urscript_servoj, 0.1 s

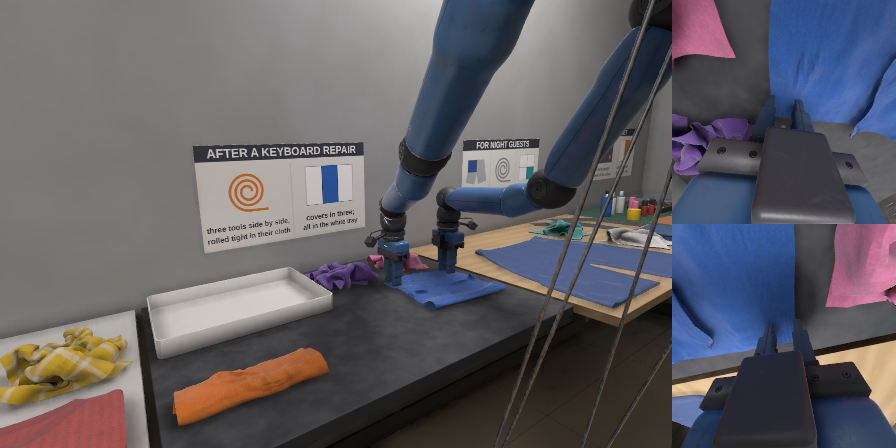R joints 4 23 63 0 -86 -89, 573 -247 14, 0 0 -100, 100 -9 0, 26. L joints -27 46 23 0 -69 -68, 589 -40 14, 0 0 -100, -100 9 0, 26. Torso joints 747. Base. Camera -191 600 388, 85 -49 -20, -51 -86 -4
servoj([0.0629, 0.4096, 1.1008, -0.0007, -1.5058, -1.5480]) # right
rq_move(185) # right
servoj([-0.4667, 0.8006, 0.4046, -0.0019, -1.2023, -1.1926]) # left
rq_move(184) # left
set_torso([0.747])
set_base([0.000, 0.000, 0.0000])

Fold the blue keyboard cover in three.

servoj([0.0637, 0.4032, 1.1047, -0.0002, -1.5054, -1.5488]) # right
rq_move(194) # right
servoj([-0.4678, 0.7836, 0.4281, -0.0012, -1.2110, -1.1916]) # left
rq_move(192) # left
set_base([0.000, 0.000, 0.0001])
